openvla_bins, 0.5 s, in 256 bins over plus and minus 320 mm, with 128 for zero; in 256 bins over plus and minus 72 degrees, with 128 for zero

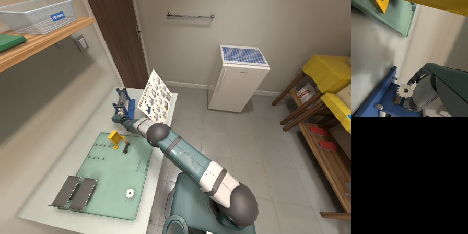R -433 -17 918, -18 -45 88, -98 5 -18, 22, tips 16 21 124, 15 70 125, 7 45 62. Base. Camera 803, 0 -60 -80

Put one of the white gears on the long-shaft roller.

128 126 130 129 131 125 16 127 128 128 128 128 128 128 128 128 128 128 128
